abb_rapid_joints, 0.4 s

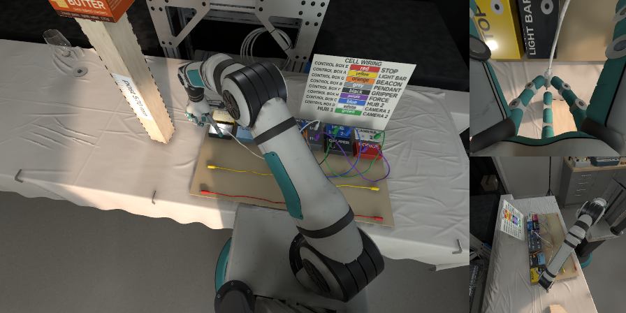R joints -42 56 70 -2 55 -83, 554 433 108, -1 -4 -100, -59 81 -3, 97, tips 0 -118 127, 112 -37 129, 8 10 148, -23 31 147, -10 -6 148. Torso joints 662. Base. Camera 6 201 869, 46 8 -88, 17 -99 0
MoveAbsJ [-41.7,56.4,70.4,-1.8,54.9,-83.0], vmax, fine, tool0;
g_MoveTo 97.0;
Set_thumb [0.0,-118.3,126.9];
Set_index [111.8,-36.7,129.0];
Set_middle [8.2,9.7,148.0];
Set_ring [-22.6,31.3,146.7];
Set_little [-10.0,-6.1,147.6];
Set_torso [662.5];
Set_base [0.0,0.0,0.0];

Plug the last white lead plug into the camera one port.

MoveAbsJ [-41.0,59.4,71.4,-2.0,50.5,-84.1], vmax, fine, tool0;
g_MoveTo 82.4;
Set_thumb [0.0,-118.3,126.6];
Set_index [111.6,-36.5,129.2];
Set_middle [-1.4,-0.3,140.3];
Set_ring [-22.5,31.3,147.2];
Set_little [0.8,0.8,140.5];
Set_base [0.0,-0.1,0.0];
